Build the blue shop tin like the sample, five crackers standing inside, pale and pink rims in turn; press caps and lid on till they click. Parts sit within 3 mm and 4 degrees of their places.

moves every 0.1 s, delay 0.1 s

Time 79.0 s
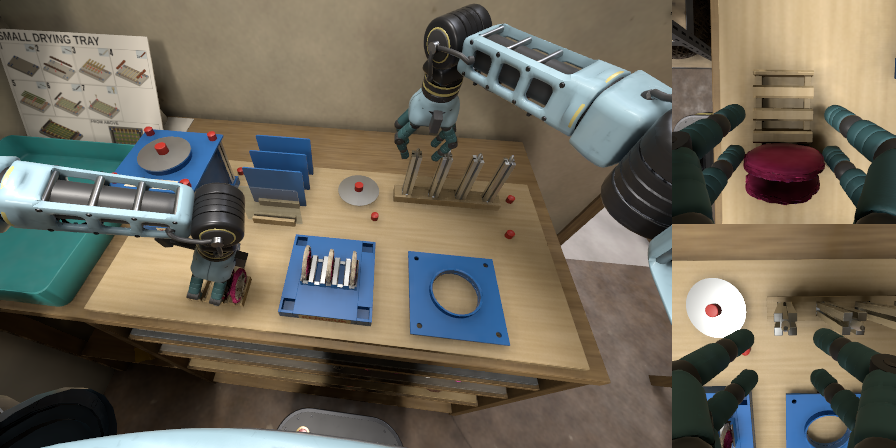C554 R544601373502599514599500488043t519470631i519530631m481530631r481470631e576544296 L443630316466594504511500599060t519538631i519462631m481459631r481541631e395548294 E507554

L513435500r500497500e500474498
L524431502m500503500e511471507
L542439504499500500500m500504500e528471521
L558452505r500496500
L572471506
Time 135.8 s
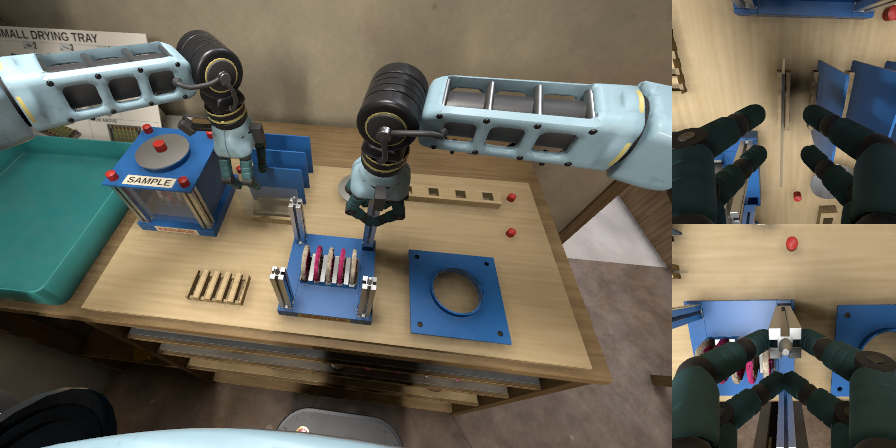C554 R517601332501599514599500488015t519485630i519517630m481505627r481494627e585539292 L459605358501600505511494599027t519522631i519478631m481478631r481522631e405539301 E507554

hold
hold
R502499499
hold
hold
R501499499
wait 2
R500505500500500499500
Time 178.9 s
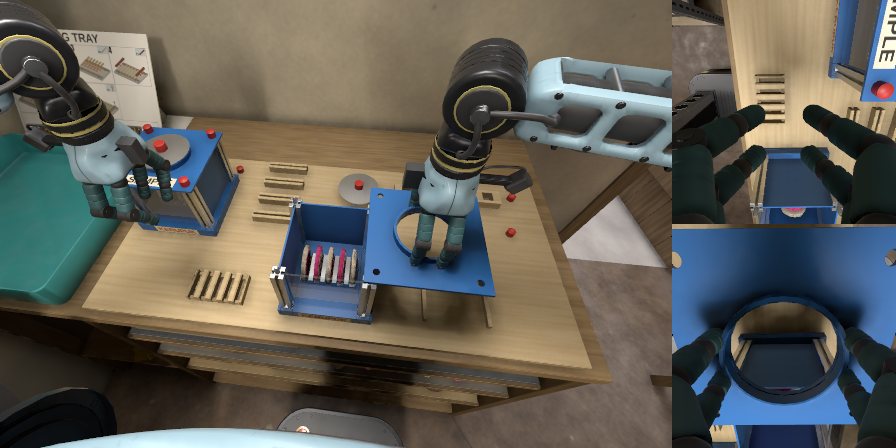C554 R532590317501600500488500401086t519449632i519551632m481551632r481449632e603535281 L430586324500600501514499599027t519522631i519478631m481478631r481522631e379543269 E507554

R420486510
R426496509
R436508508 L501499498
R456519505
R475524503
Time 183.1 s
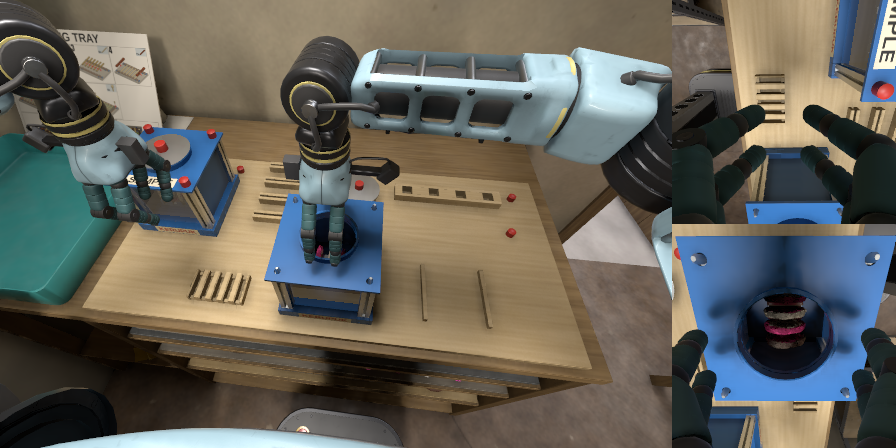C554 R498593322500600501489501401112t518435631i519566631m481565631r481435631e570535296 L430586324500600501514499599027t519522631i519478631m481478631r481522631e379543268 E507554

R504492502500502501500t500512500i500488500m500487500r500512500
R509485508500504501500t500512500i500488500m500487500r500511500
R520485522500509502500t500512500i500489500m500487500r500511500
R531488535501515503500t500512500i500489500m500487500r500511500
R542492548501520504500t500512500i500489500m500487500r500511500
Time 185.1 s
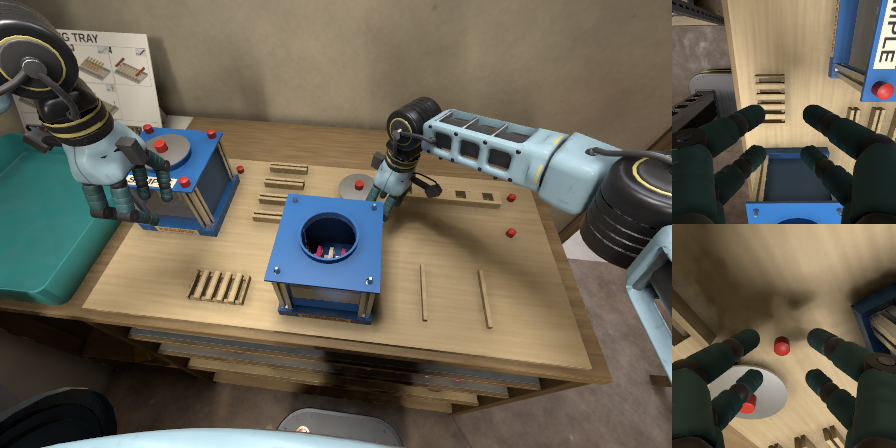C554 R528629359492600505441499419035t518474631i519525631m481526631r481474631e577556296 L430586324500600501514499599027t519522631i519478631m481478631r481522631e379543268 E507554

hold
R501510499501501500500
R502520500
R502529500
R501529499
R501521499
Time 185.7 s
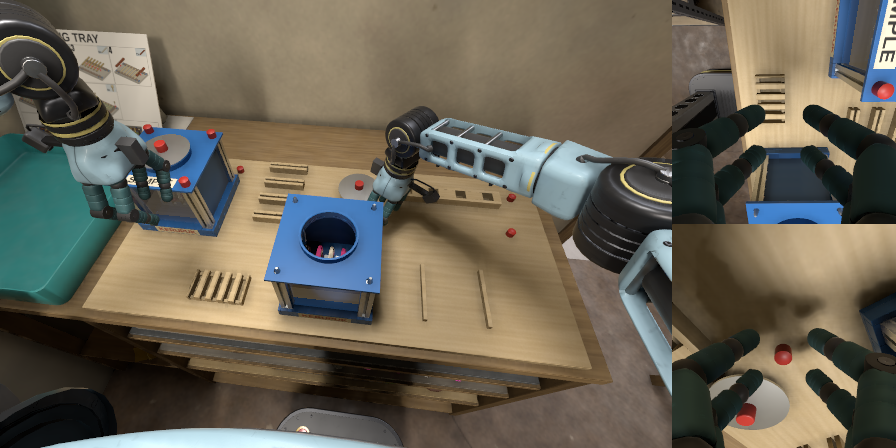C554 R528634359492599506440500420035t518474631i519525631m481526631r481474631e576559296 L430586324500600501514499599027t519522631i519478631m481478631r481522631e379543268 E507554

hold
hold
hold
hold
R501500498t500511500i500489500m500489500r500511500
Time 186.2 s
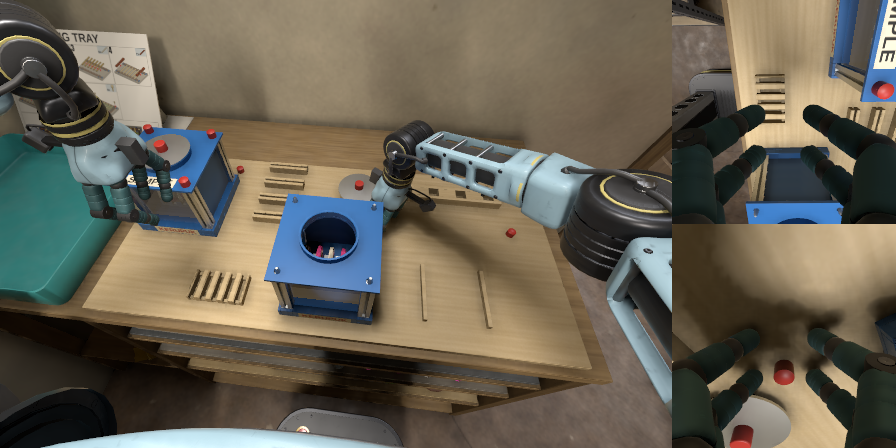C554 R528639359492599506440500420035t518474631i519525631m481526631r481474631e574561295 L430586324500600501514499599027t519522631i519478631m481478631r481522631e379543268 E507554

R501501498t500503499i500495499m500495499r500505499
Rt500504500i500496500m500496500r500504500
Rt500505500i500494500m500495500r500505500
R501500499t500504500i500495500m500496500
Rt500505500i500495500m500496500
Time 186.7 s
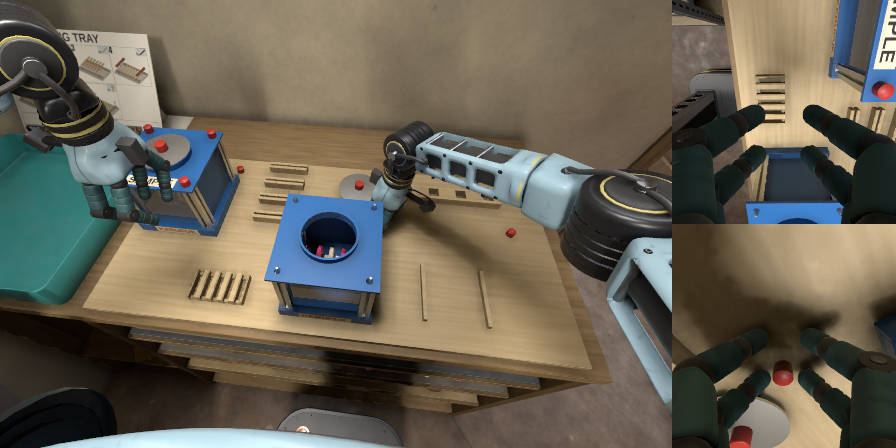C554 R528639359492599506440500420021t518482631i519519631m481518631r481482631e575562296 L430586324500600501514499599027t519522631i519478631m481478631r481522631e379543268 E507554

Rt500503499i500494498m500496499r500505498
Rt500503499i500493498m500495499r500506498
Rt500503499i500493498m500494498r500507498
R501498499
R501488499
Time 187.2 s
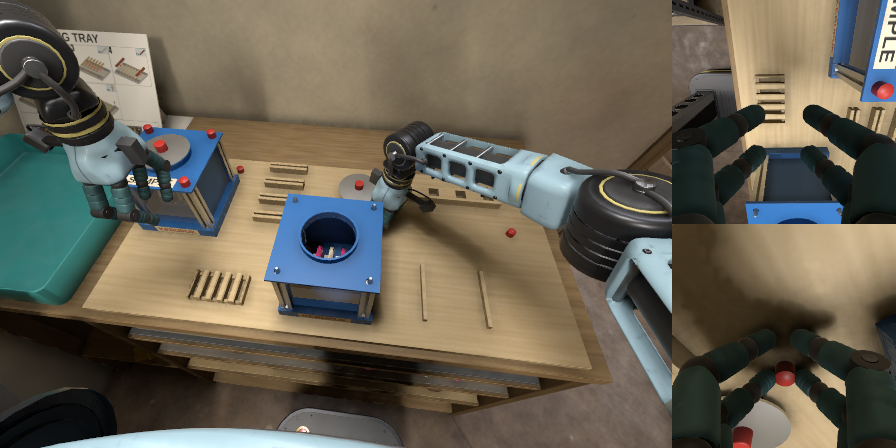C554 R528640359492599506440500420008t518487630i519512630m481516631r481486631e574562295 L430586324500600501514499599027t519522631i519478631m481478631r481522631e379543268 E507554

R500476499t500498501i500503501m500498500r500500501
R500457499e507475502
R501441498
R500427495500498500500i500502501r500502499
R498420489500495500500m500497500
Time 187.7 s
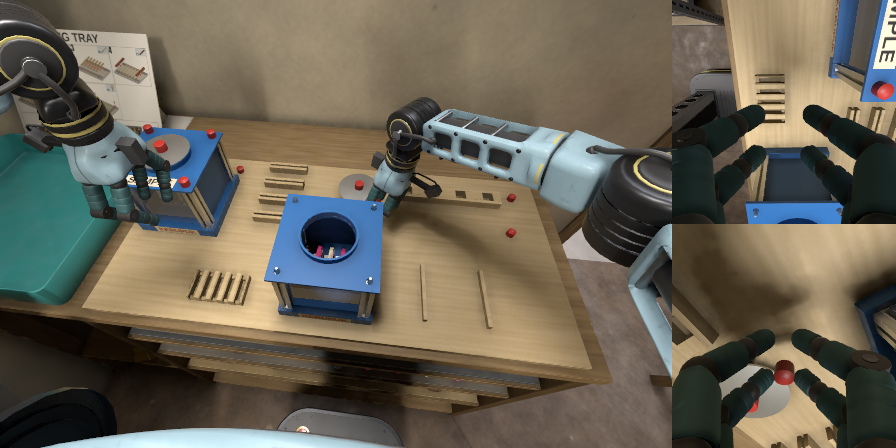C554 R528626359492599507440501420011t518486631i519514630m481516631r481484632e577555296 L430586324500600501514499599027t519522631i519478631m481478631r481522631e379543268 E507554

R495422475500489500500
R492428461499483500500
R489439449499479500500
R488452445499477500500m500497499r500503498
R490474453499480500500
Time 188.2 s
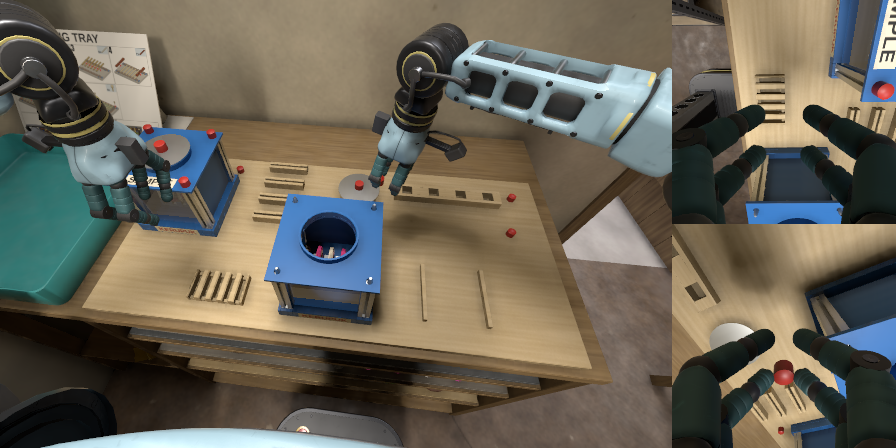C554 R525597347491599506456501410012t518486631i519514631m481516632r481484632e586540293 L430586324500600500514499599027t519522631i519478631m481478631r481522631e379543268 E507554

R493494466499485500500m500496499r500504498
R496504481
R499505491r500504499
Rm500496498
hold
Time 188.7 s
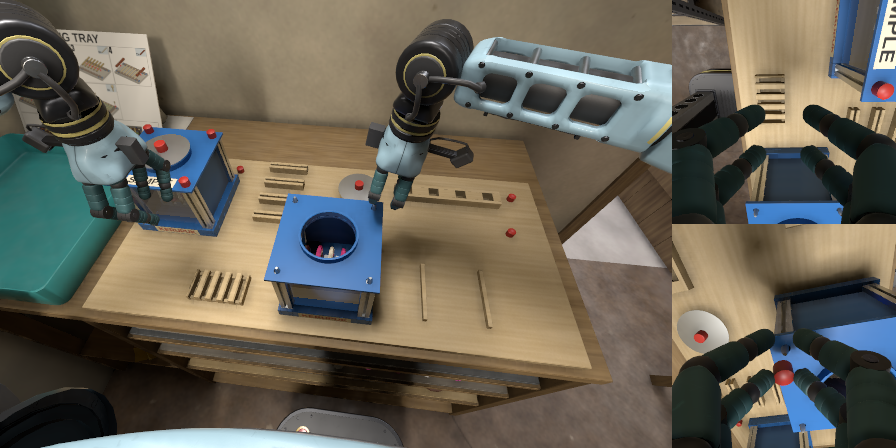C554 R522594337490599504471501404012t518486631i519514631m481515632r481485631e590538290 L430586324500600501514499599027t519522631i519478631m481478631r481522631e379543268 E507554

R501500498
Rm500496498
Rr500505499
Rm500495498
hold
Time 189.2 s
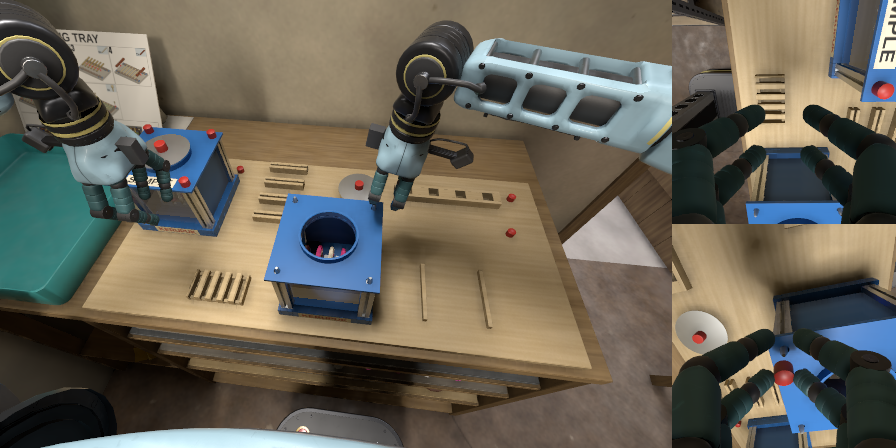C554 R522594336490599503471500404012t518486631i519514631m481515631r481485631e590538290 L430586324500600501514499599027t519522631i519478631m481478631r481522631e379543268 E507554

Rr500505499
R502500498m500495499
hold
Rr500506499
hold
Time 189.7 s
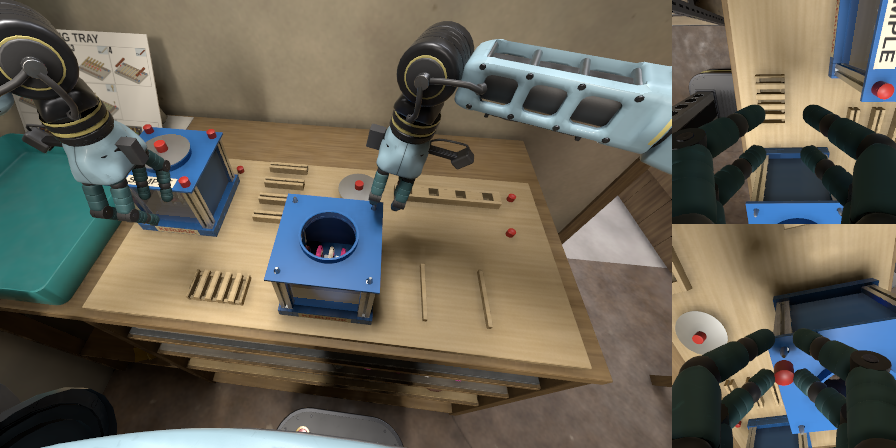C554 R522594336490599503471500404012t518486631i519514631m481515631r481485631e590538290 L430586324500600501514499599027t519522631i519478631m481478631r481522631e379543268 E507554

Rm500494498
hold
R500503499r500506498
R500510499499500500500
R500516499
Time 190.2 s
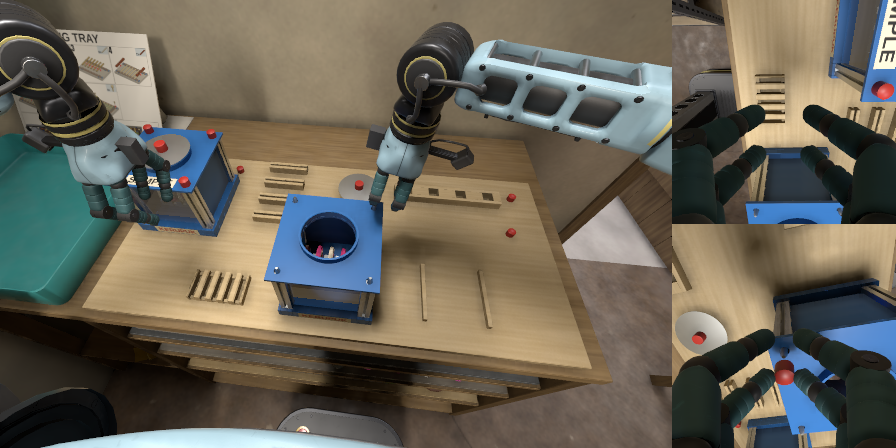C554 R522595336490599503471500404012t518486631i519514631m481515631r481485632e591538290 L430586324500600501514499599027t519522631i519478631m481478631r481522631e379543268 E507554

R500518499m500493498r500506497
R501515499
hold
hold
hold
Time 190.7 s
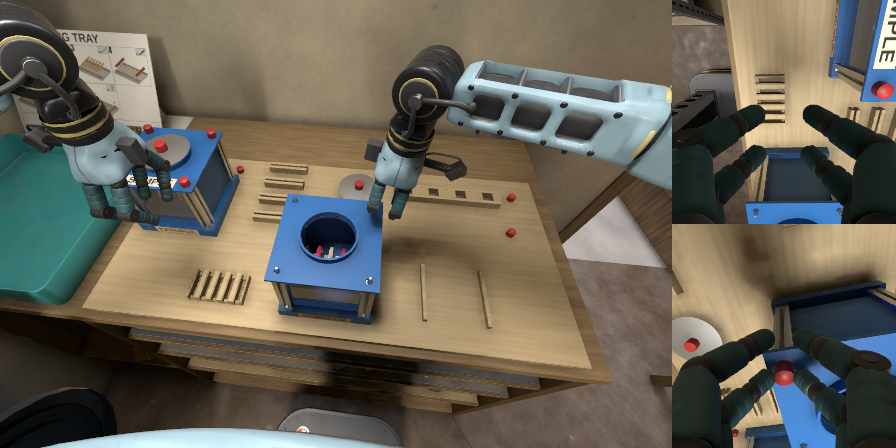C554 R522601336490599502471499404012t518486631i519514631m481515631r481485631e590541291 L430586324500600501514499599027t519522631i519478631m481478631r481522631e379543268 E507554

hold
hold
Rt500488500i500512500m500505498r500494498
Rm500508498r500492498
Rm500509499r500491499
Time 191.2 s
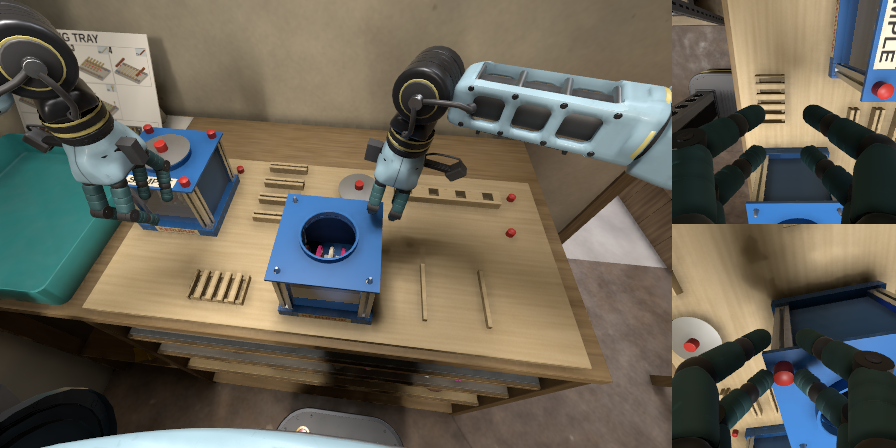C554 R522601336490599502471499404024t518480631i519520631m481517630r481483630e590541291 L430586324500600501514499599027t519522631i519478631m481478631r481522631e379543268 E507554

Ri500504500m500508501r500493501
hold
hold
hold
R501497499
R501491499
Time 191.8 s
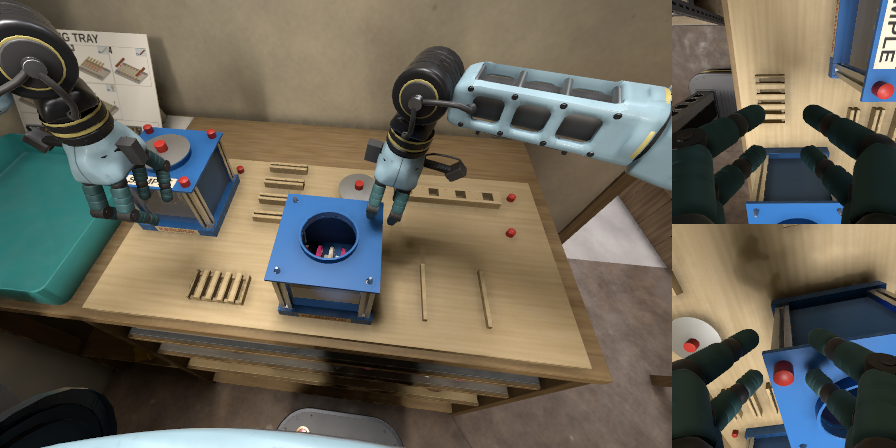C554 R522601336490599502471500404036t518474631i519526631m481526631r481474631e590541291 L430586324500600501514499599027t519522631i519478631m481478631r481522631e379543268 E507554

R501481499
R510478500500499499500
R527481502499498497500
R545494505499497495500
R561510507498496494500
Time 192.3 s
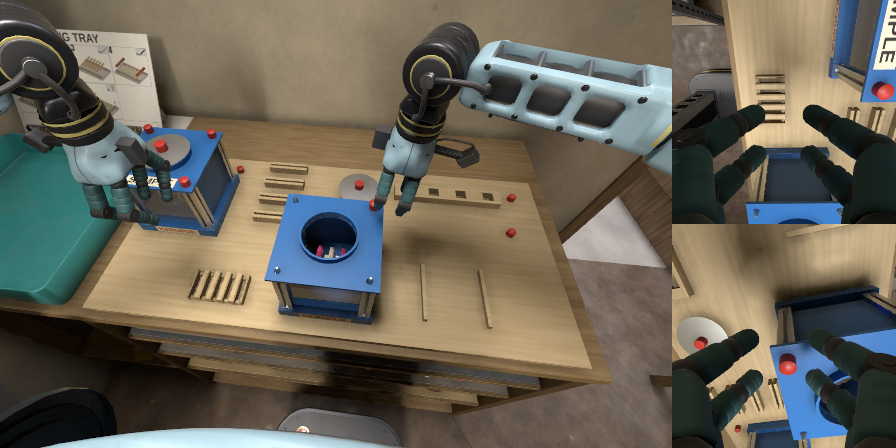C554 R526595337492600502472500404036t518474631i519526631m481526631r481474631e592538290 L430586324500600501514499599027t519522631i519478631m481478631r481522631e379543268 E507554

R569523508498496493500
R573531509498496493500
R574533509499496492500e523511485
R574534509499495492500e521511485
R573534508499495492500e518511486
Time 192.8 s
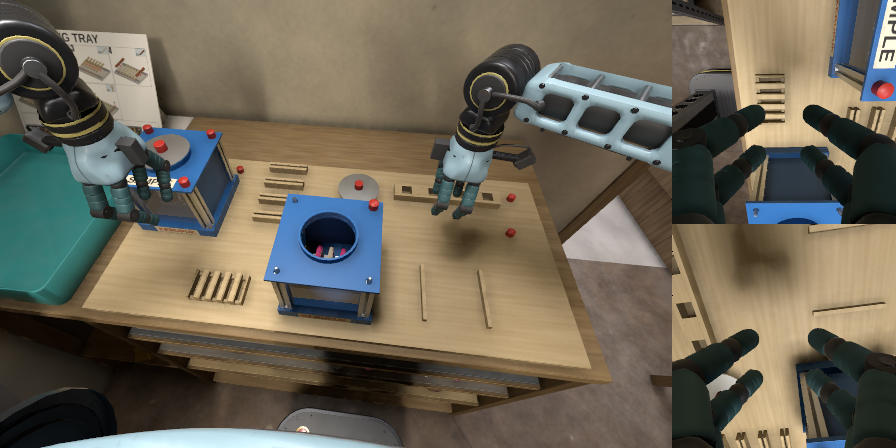C554 R554604341501600499478500403036t518474631i519526631m481526631r481474631e602542283 L430586324500600501514499599027t519522631i519478631m481478631r481522631e378543268 E507554

R573534508499495492500e514511489
R574534509499495492500
R574534509499495492500
R572533508499496492500
R567531508500496492500
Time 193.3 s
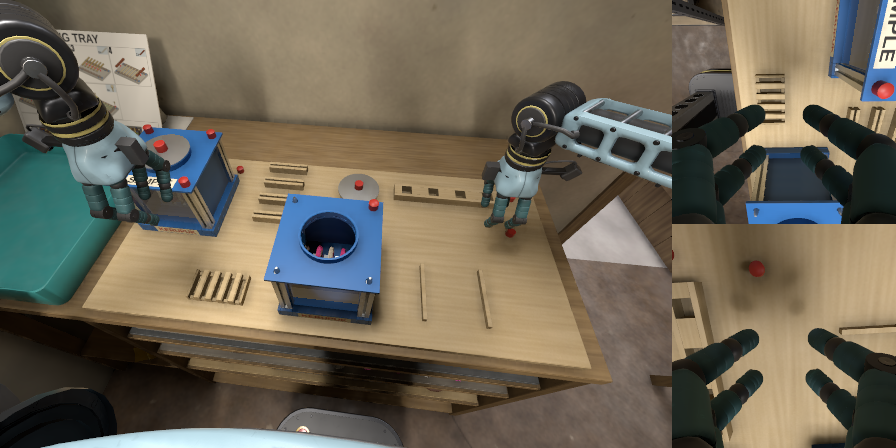C554 R584618345511599497484499401036t518474631i519526631m481526631r481474631e608546278 L430586324500600501514499599027t519522631i519478631m481478631r481522631e378543268 E507554

R557526506500497493500
R545520505500497495500
R530513503500498496500
hold
R506503500
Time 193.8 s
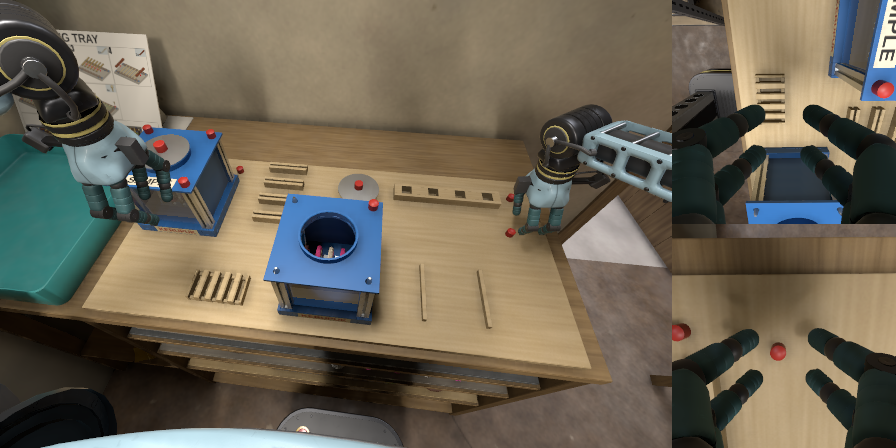C554 R604627348518598497488499401036t518474631i519526631m481526631r481474631e609551277 L430586324500600501514499599027t519522631i519478631m481478631r481522631e378543268 E507554

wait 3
R500499499
hold
R499498499
hold
hold
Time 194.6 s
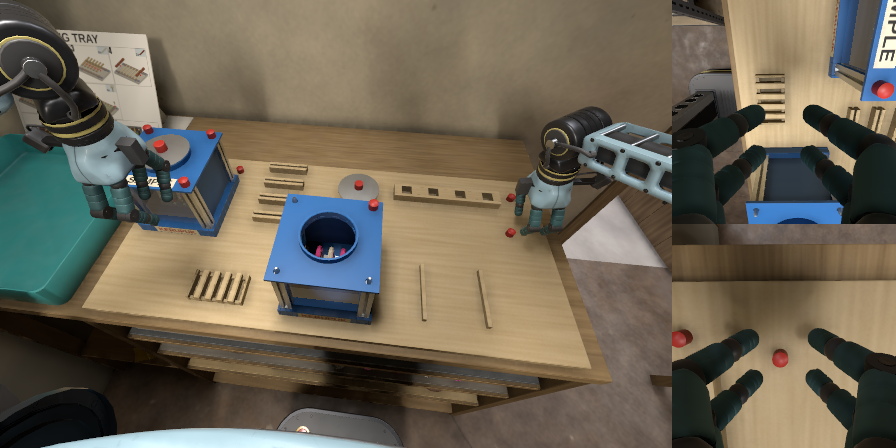C554 R604628348519598497489500401036t518474631i519526631m481526631r481474631e609551277 L430586324500600501514499599027t519522631i519478631m481478631r481522631e378543268 E507554

hold
R500510501
R500521502501500501500
R501530502
R501530501
R501521500
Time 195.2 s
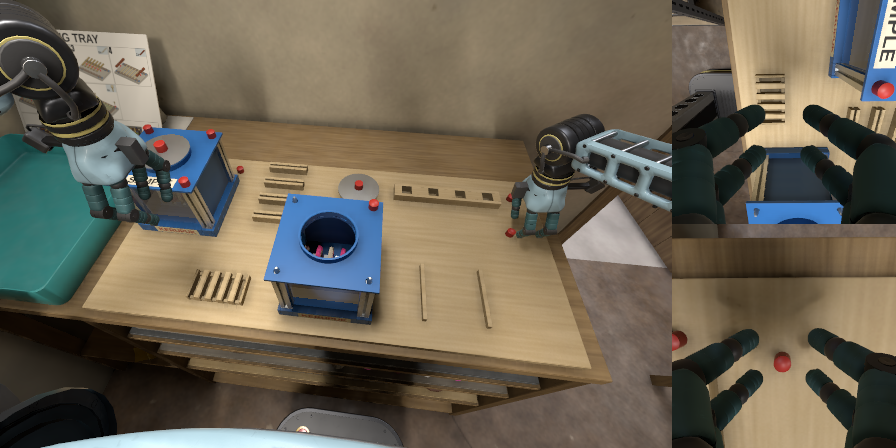C554 R604633349519598498489500401036t518474631i519526631m481526631r481474631e608554278 L430586324500600501514499599027t519522631i519478631m481478631r481522631e378543268 E507554

R500511499
hold
hold
hold
R500501498t500506500i500494500m500494500r500505500
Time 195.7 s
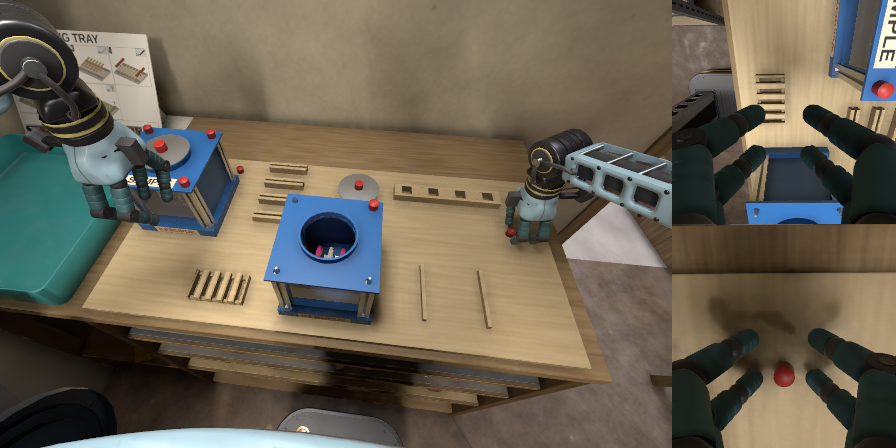C554 R604638349518598498488500401036t518474631i519526631m481526631r481474631e607556279 L430586324500600501514499599027t519522631i519478631m481478631r481522631e378543268 E507554

R500501498500500499500t500503500i500498500m500498500r500501500
Rt500504499i500493498m500494499r500506499
Rt500505500i500495500m500495500r500504500
R500500499t500504500
Rt500504501i500497501m500496501r500503501
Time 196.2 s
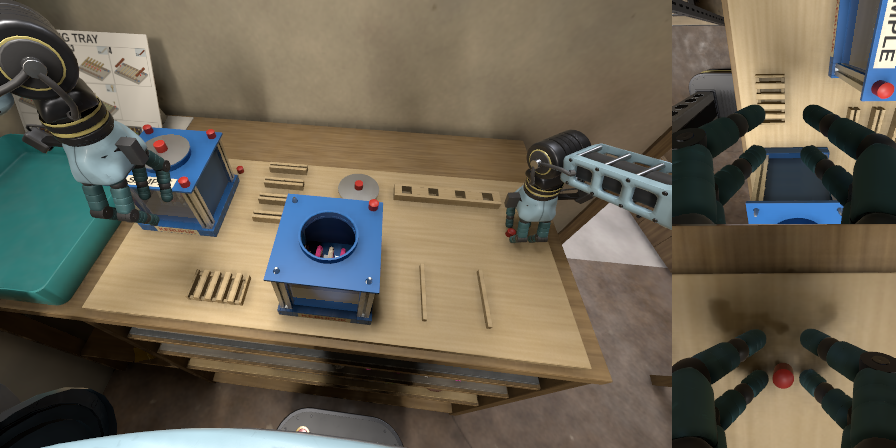C554 R604639349519598498489500401023t518480631i519519631m481520631r481480630e607556279 L430586324500600501514499599027t519522631i519478631m481478631r481522631e378543268 E507554

Rt500504500i500496500m500496500r500504500
Rr500504500
Ri500497499m500497499r500502499
R500497499t500504499i500494498m500494498r500505499
R499489498t500503499m500494498
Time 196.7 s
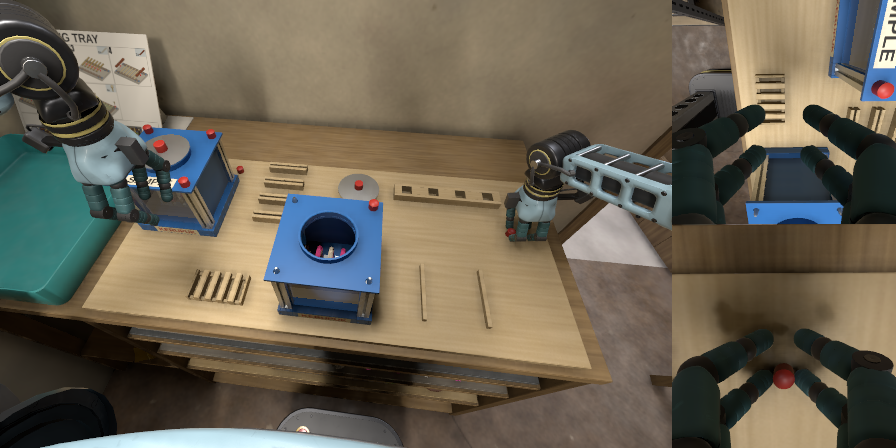C554 R604639349519598498488500401014t518485631i519515631m481516631r481483631e606556279 L430586324500600501514499599027t519522631i519478631m481478631r481522631e378543268 E507554

R495478496t500503499r500505499
R481470488
R465466479t500498501i500504502m500500501r500502500
R449465471e510479492
R439465465e505480495
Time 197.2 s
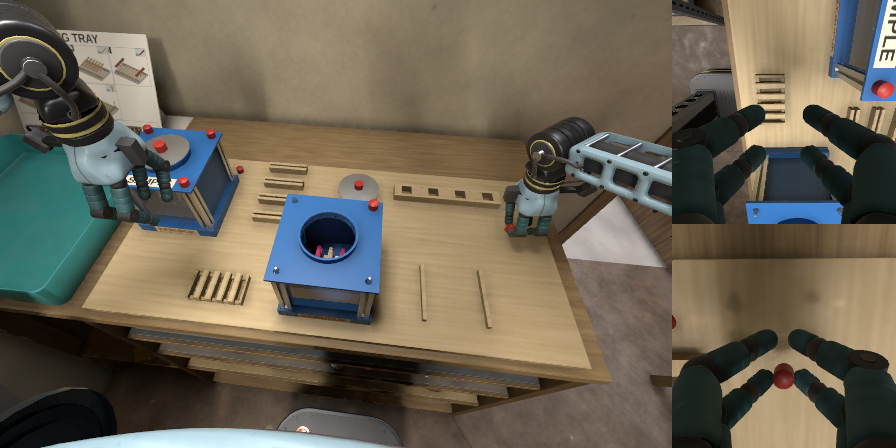C554 R598630345519598499489501401009t518487630i519512630m481515631r481484631e609552277 L430586324500600501514499599027t519522631i519478631m481478631r481522631e378543268 E507554

R434465463r500503500e502480497
R432466461 Le501498501
R432466461m500498499r500503500
R432465461m500497499
R432465461
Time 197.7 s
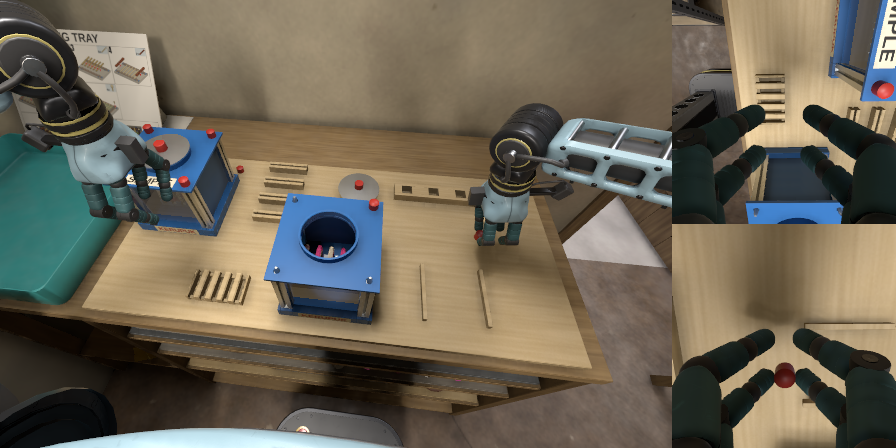C554 R571616331520598499489501401012t518486631i519514631m481516632r481485632e611544275 L430586324500600501514499599027t519522631i519478631m481478631r481522631e378542268 E507554

R431465461r500503499
R432465461m500496499
R432465461
R432465461
R432466461m500496498r500504498
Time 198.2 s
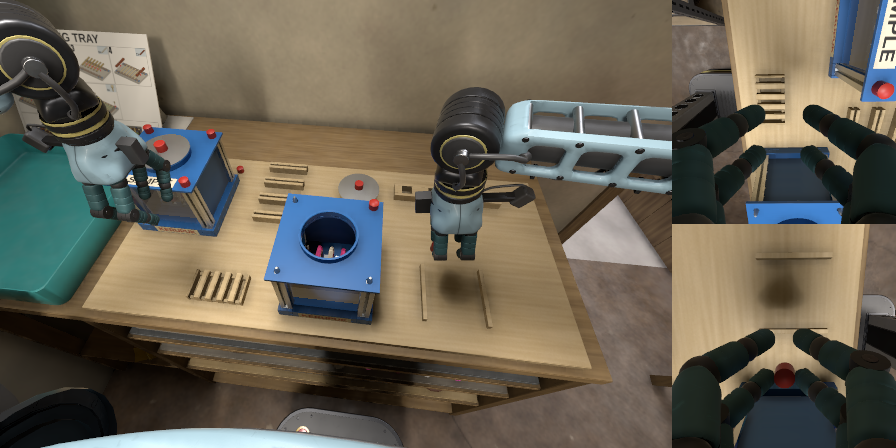C554 R544601316520598499489501401012t518486631i519515631m481516632r481485632e602538282 L430586324500600501514499599027t519522631i519478631m481478631r481522631e379542268 E507554

R435468463
R441473466m500495498
R455487473
R471502481
R485508489
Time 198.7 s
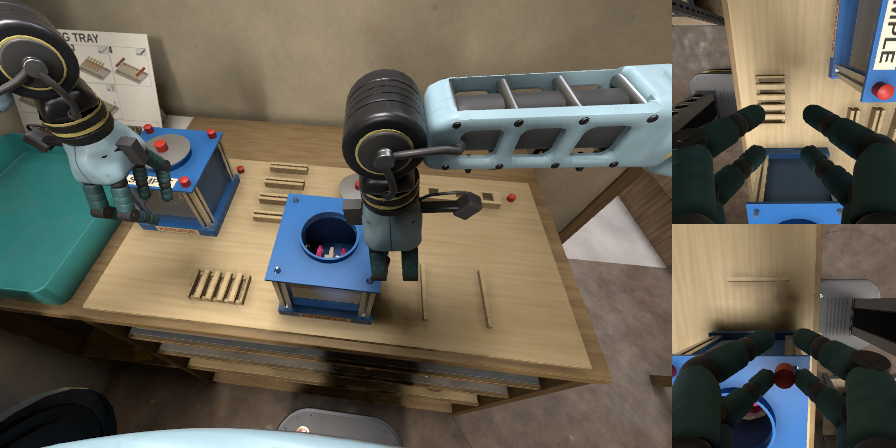C554 R519592303520598498489501401012t518486631i519515631m481515631r481485631e584532292 L430586324500600501514499599027t519522631i519478631m481478631r481522631e379542269 E507554

hold
hold
Rm500495499
Rm500494499
Rr500505498
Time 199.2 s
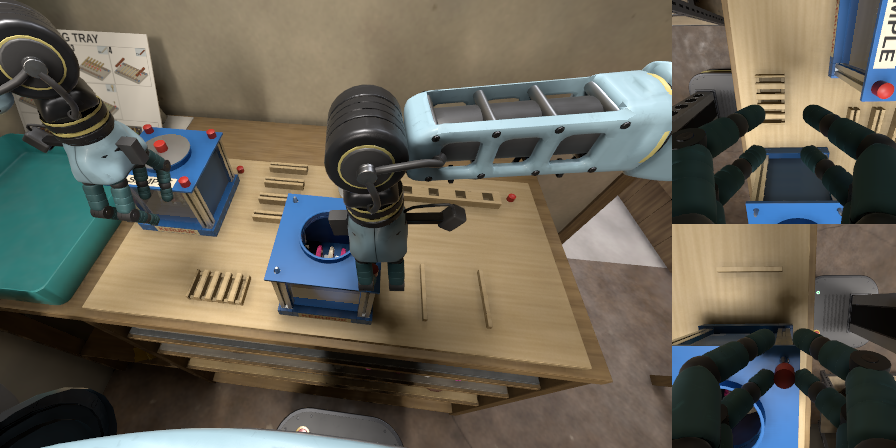C554 R517593301519598498489500401012t518486631i519515631m481515631r481485631e582532292 L430586324500600501514499599027t519522631i519478631m481478631r481522631e379542268 E507554

Rm500494498
hold
R502500499
hold
hold
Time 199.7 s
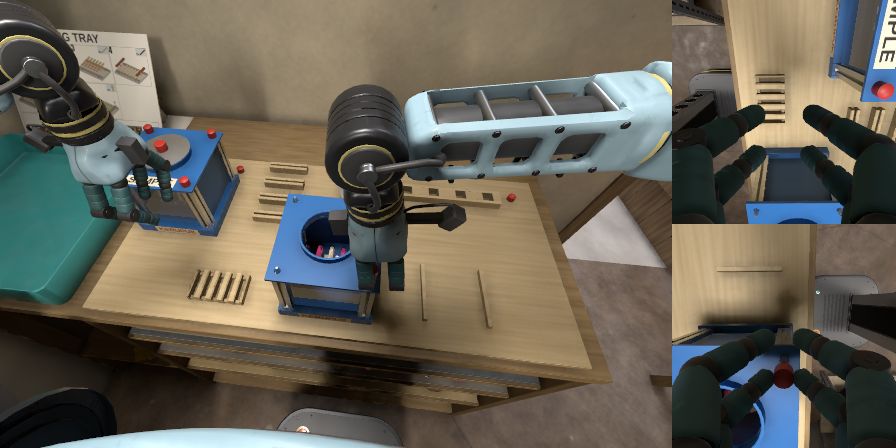C554 R518593301519598498489500401012t518486631i519515631m481515631r481484631e583532292 L430586324500600501514499599027t519522631i519478631m481478631r481522631e379542268 E507554

Rr500506498
hold
R501500499r500507498
hold
R501504499
R501511499
R501516498e497505502
R501518498e497505502
R500515499r500507498
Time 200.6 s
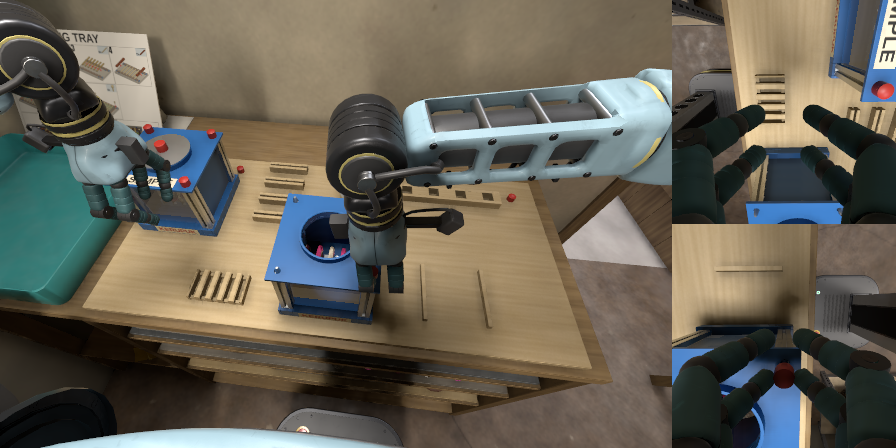C554 R518596302519598498488500401012t518486631i519515631m481515631r481485631e582534293 L430586324500600501514499599027t519522631i519478631m481478631r481522631e379542268 E507554

Rm500494497
hold
hold
Rr500507498
Rm500494498
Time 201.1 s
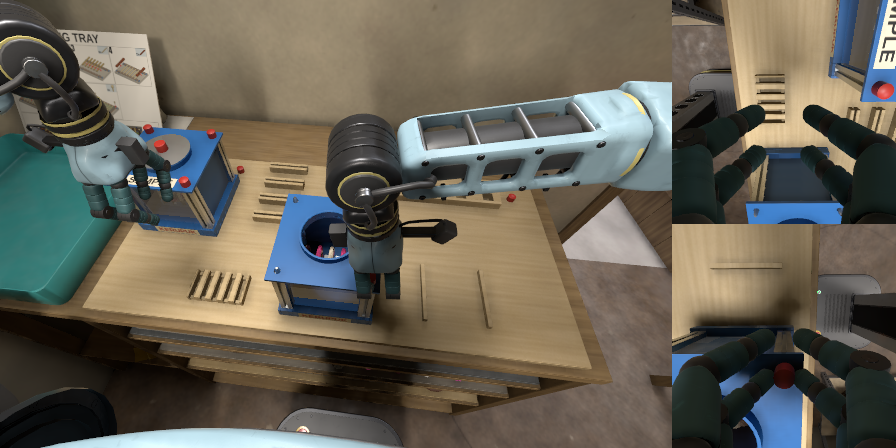C554 R517600302519598498489500401012t518486631i519515631m481515631r481485631e582535293 L430586324500600501514499599027t519522631i519478631m481478631r481522631e379542268 E507554

Rt500493500i500506500m500500499r500501499
Rt500488500i500512500m500507499r500494499
Rm500509499r500492499
Rm500509500r500491499
Rm500506501r500493500
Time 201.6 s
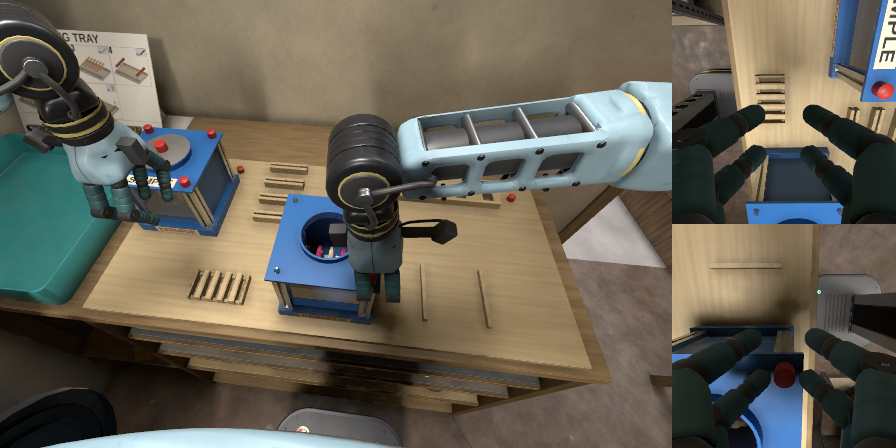C554 R517600302519598498489500401033t518475631i519525631m481522630r481480630e582535293 L430586324500600501514499599027t519522631i519478631m481478631r481522631e379542268 E507554

Ri500501500r500496501
hold
R501498498
R501494499
R502485499
R504475501
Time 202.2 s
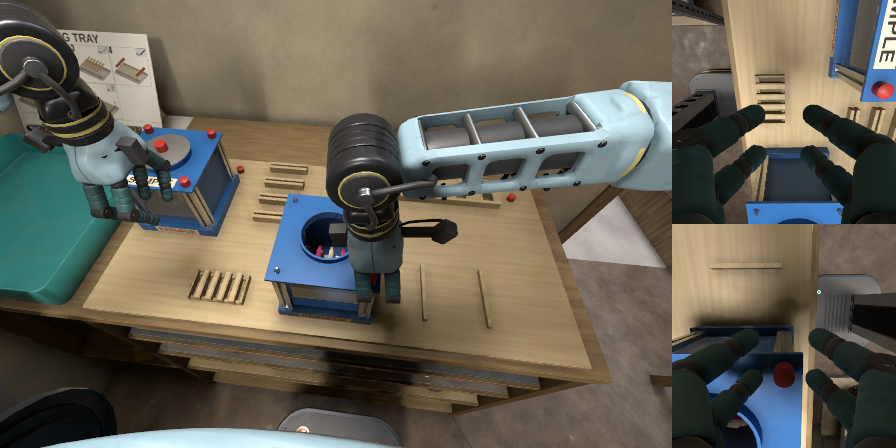C554 R517600301519598498489500401036t518474631i519526631m481526631r481474631e582534293 L430586324500600501514499599027t519522631i519478631m481478631r481522631e379542268 E507554

R515467509500498498500
R528467521500496496500
R544483533499493493500
R555503542499491492500
R563519547500490491500
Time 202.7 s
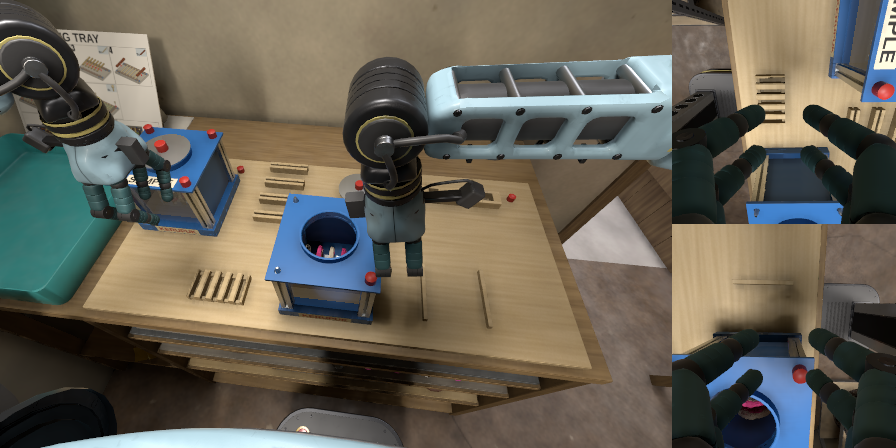C554 R525589307522597499492500400036t518474631i519526631m481526631r481474631e587530290 L430586324500600501514499599027t519522631i519478631m481478631r481522631e379542269 E507554

R566527549500489490500
R567529550501489490500
R566530550501489490500
R566530550502489490500
R567530550502489490500
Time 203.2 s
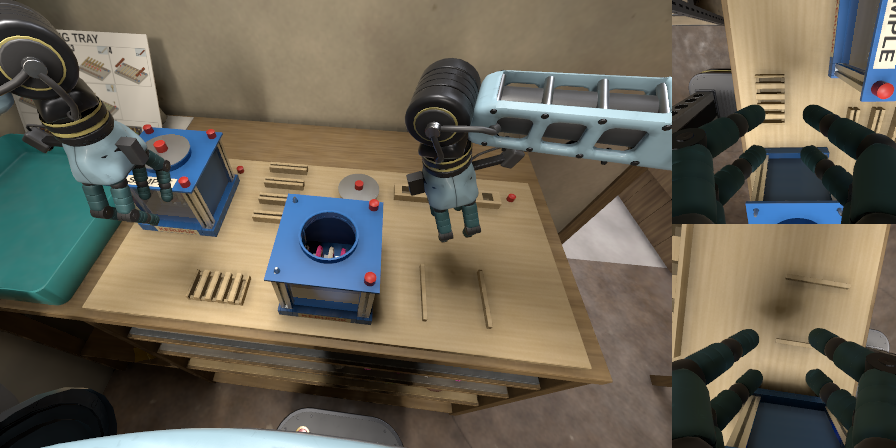C554 R550598327534594501506499400036t518474631i519526631m481526631r481474631e596535287 L430586324500600501514499599027t519522631i519478631m481478631r481522631e378542268 E507554

R567530550503489490500
R567530550503489490500e503512500
R567530549503489490500e499514503
R567530549503489490500e496516505
R566530550504488490500e493520507
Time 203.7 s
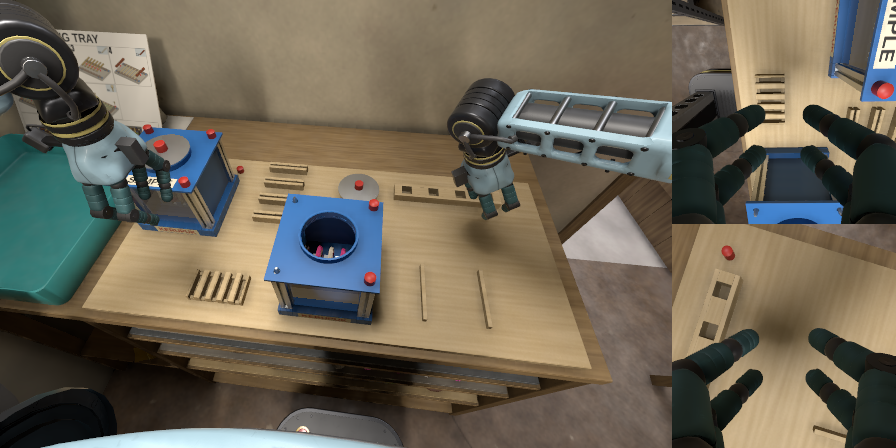C554 R576610348545589509520499402036t518474631i519526631m481526631r481474631e598541286 L430586324500600501514499599027t519522631i519478631m481478631r481522631e378542268 E507554

R566530549504488490500e490522508
R563528547505489490500
R558525544505490491500
R548520536504491493500
R536515527503493494500
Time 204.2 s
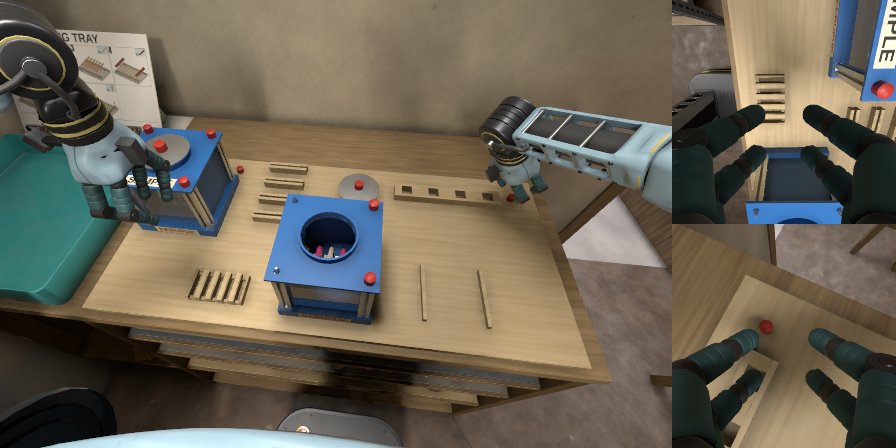C554 R602622368554582518534499406036t518474631i519526631m481526631r481474631e594549289 L430586324500600501514499599027t519522631i519478631m481478631r481522631e378542268 E507554

R522509515503495496500
hold
hold
hold
hold
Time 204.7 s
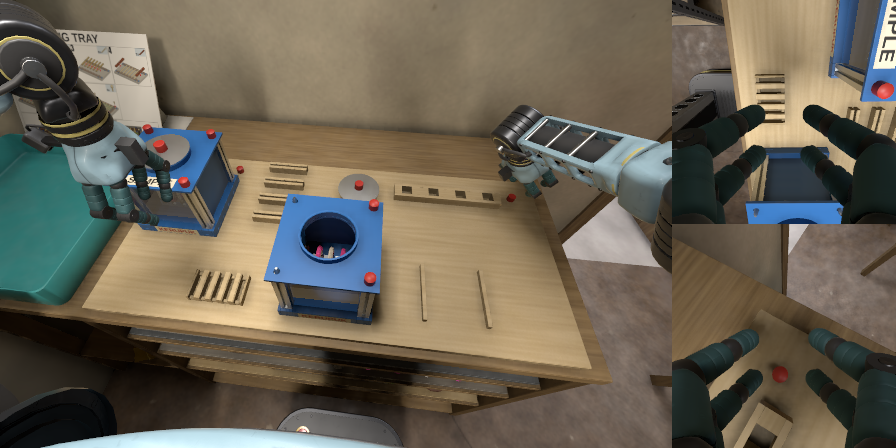C554 R612626375557579524540500408036t518474631i519526631m481526631r481474631e590555291 L430586324500600501514499599027t519522631i519478631m481478631r481522631e378542268 E507554

hold
hold
hold
R499499499
hold
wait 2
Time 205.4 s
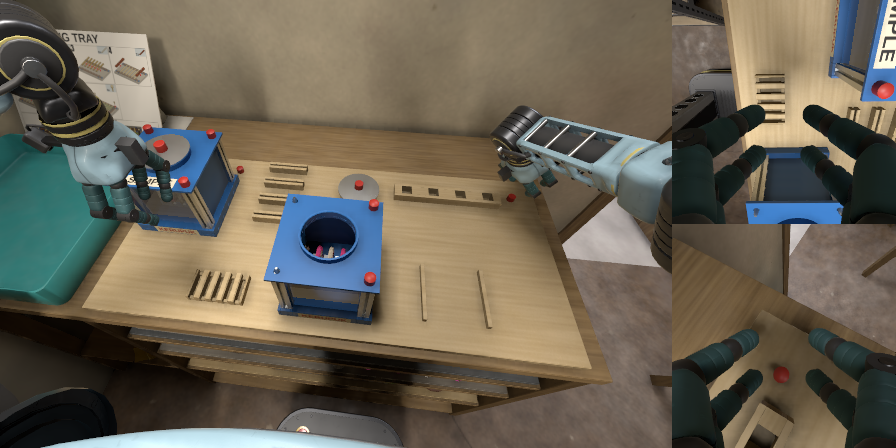C554 R612626375557578525540500408036t518474631i519526631m481526631r481474631e590555291 L430586324500600501514499599027t519522631i519478631m481478631r481522631e378542268 E507554

hold
R501511500500500501500
R502521502
R502529502
R501530501
R500521499
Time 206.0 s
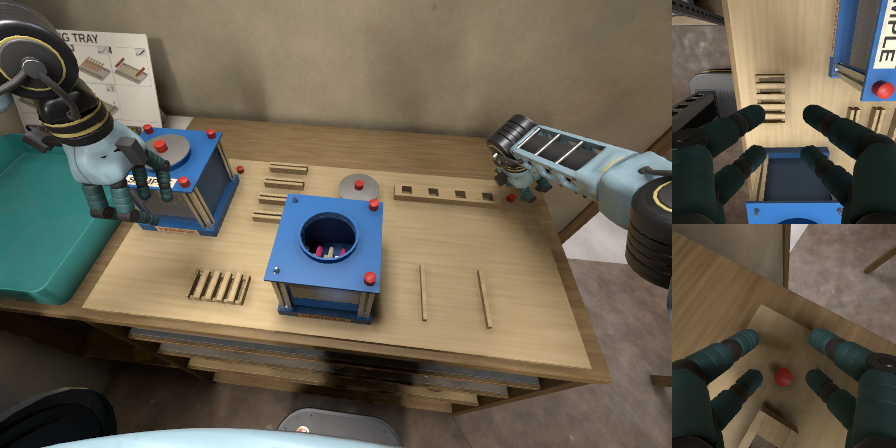C554 R612632376556579524540500408036t518474631i519526631m481526631r481474631e587559292 L430586324500600501514499599027t519522631i519478631m481478631r481522631e378542268 E507554

hold
hold
R501500498
R501500498
hold
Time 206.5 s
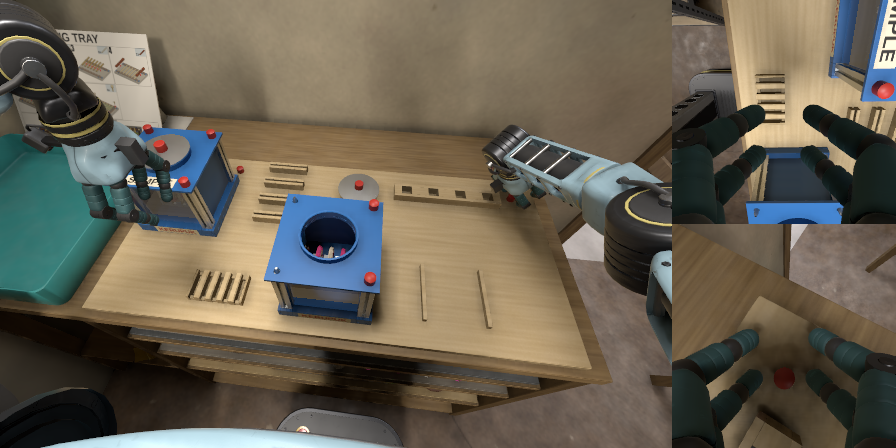C554 R612637377556579524540500408036t518474631i519526631m481526631r481474631e584563292 L430586324500600501514499599027t519522631i519478631m481478631r481522631e378542268 E507554

hold
Rt500512500i500488500m500489500r500511500
R500500498t500503500i500495499m500496500r500505499
Rt500503500i500496500m500497500r500504500
Rt500505500i500495500m500495500r500505500
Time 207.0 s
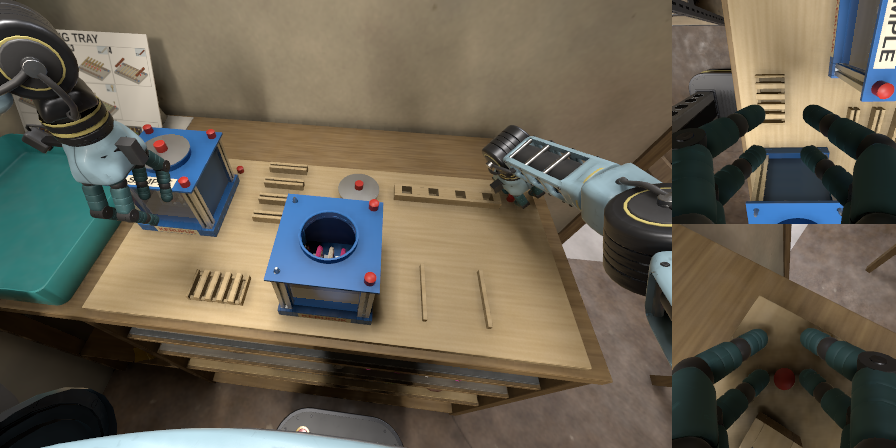C554 R612637377556579524540500408024t518480631i519520631m481520631r481480631e584563292 L430586324500600501514499599027t519522631i519478631m481478631r481522631e378542268 E507554

Rt500505500m500495500
Rt500505500i500495500m500495500
Rt500503499i500495499m500496499r500505499
Rt500504499i500494498m500494498r500506498
Rt500501500i500499500m500498500r500501500
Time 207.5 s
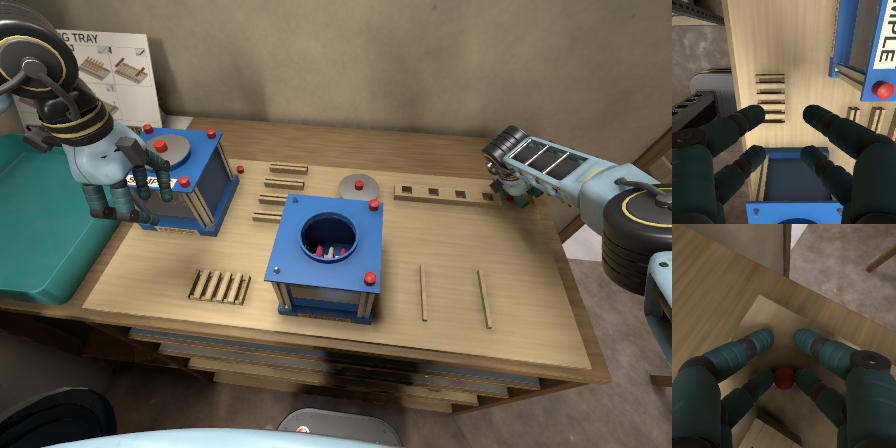C554 R612637377556579524540500408012t518486631i519514631m481516631r481485631e584563292 L430586324500600501514499599027t519522631i519478631m481478631r481522631e378542268 E507554

R500497498t500499501i500502501r500501500
R500489498
R499477498
R494460496i500501500m500497500
R485447494500498500500r500502500
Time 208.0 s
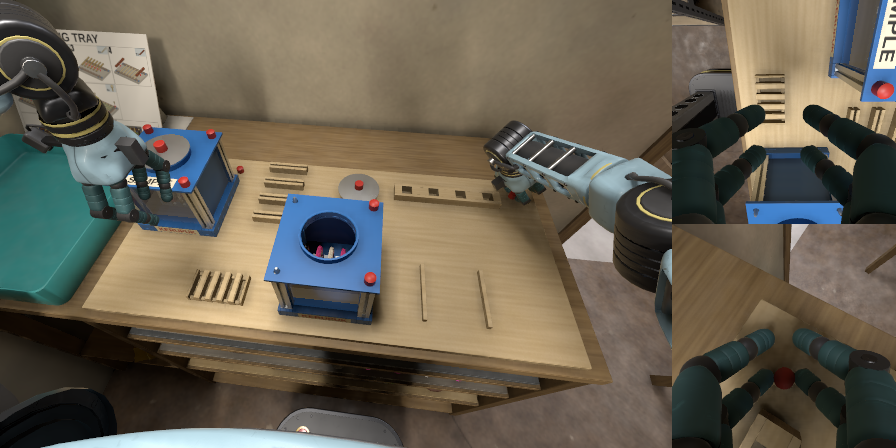C554 R612631376556579525540500408013t518485631i519514631m481516632r481484632e587559292 L430586324500600501514499599027t519522631i519478631m481478631r481522631e378542268 E507554

R469443490500495500500m500497499r500503499
R453446486500492500500m500497499
R438457482500489500500
R428468479499487500500m500497499r500504499
R423476478499487500500e493479502
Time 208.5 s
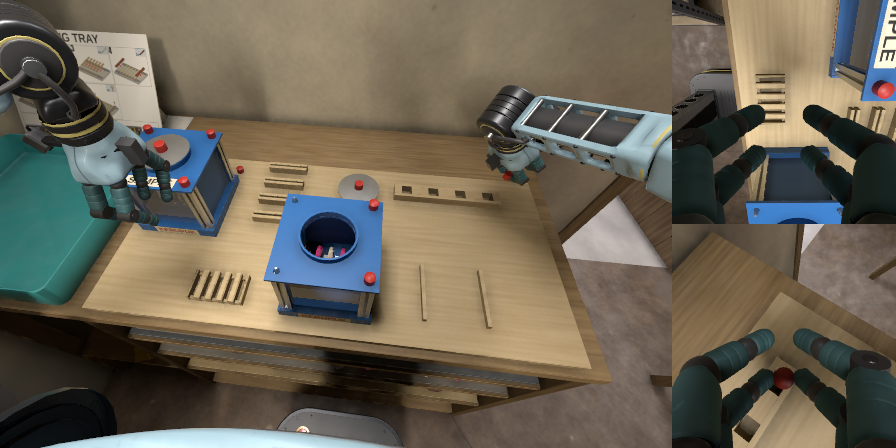C554 R596613373554579530548501412013t518485631i519515631m481515632r481484632e594546289 L430586324500600501514499599027t519522631i519478631m481478631r481522631e378542268 E507554

R421480478499486500500e487482505
R421482478499486500500e481484508
R421483478499486500500m500496498r500504498e477486509
R421483478499487501500
R420482478500486501500
